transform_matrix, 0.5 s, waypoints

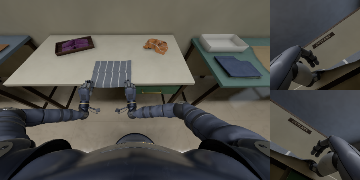R 527 58 855, 97 13 -21, 20 3 98, 19, tips 16 33 123, 23 66 125, 6 67 125, -10 40 65, -21 39 58. L 524 326 856, 98 -7 -20, -20 2 -98, 16, tips 16 -34 122, 23 -65 124, 6 -66 124, -10 -40 65, -21 -39 58. Base. Head 0 57. Camera 120 0 1402, 54 0 -84, 0 -100 0
right matrix: -0.132 0.204 0.970 0.527 0.991 0.025 0.130 0.058 0.002 0.979 -0.205 0.855; gripper: 0.019; thumb: 0.016 0.033 0.123; index: 0.023 0.066 0.125; middle: 0.006 0.067 0.125; ring: -0.010 0.040 0.065; little: -0.021 0.039 0.058
left matrix: -0.074 -0.204 0.976 0.524 -0.997 0.015 -0.072 0.326 0.000 -0.979 -0.205 0.856; gripper: 0.016; thumb: 0.016 -0.034 0.122; index: 0.023 -0.065 0.124; middle: 0.006 -0.066 0.124; ring: -0.010 -0.040 0.065; little: -0.021 -0.039 0.058
base: 0.000 0.000 0.000
head: 0.000 1.001

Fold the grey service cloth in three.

right matrix: -0.131 0.209 0.969 0.526 0.991 0.025 0.129 0.058 0.003 0.978 -0.211 0.849; gripper: 0.010; thumb: 0.015 0.033 0.124; index: 0.023 0.059 0.125; middle: 0.006 0.061 0.124; ring: -0.010 0.040 0.067; little: -0.021 0.038 0.060
left matrix: -0.081 -0.194 0.978 0.523 -0.997 0.010 -0.081 0.326 0.006 -0.981 -0.195 0.850; gripper: 0.011; thumb: 0.015 -0.034 0.124; index: 0.024 -0.059 0.125; middle: 0.006 -0.059 0.126; ring: -0.010 -0.040 0.067; little: -0.021 -0.039 0.059
